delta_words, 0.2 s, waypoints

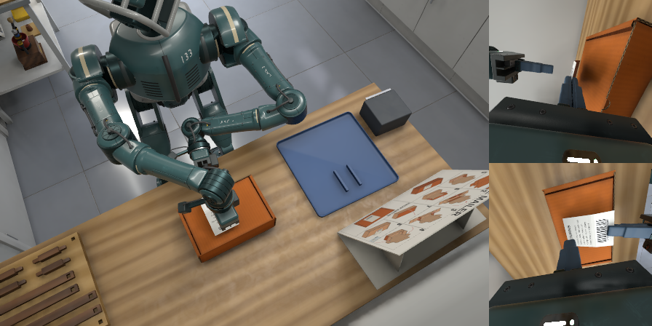R -85 948 327, -2 100 1, -46 -2 89, 0. L -125 989 409, 27 17 -95, -5 98 16, 0. Base. Camera 1121, -3 89 46, 100 3 0

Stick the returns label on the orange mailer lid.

R right 0 open 1 L right 0 tipaway 0 close 1 B500500500
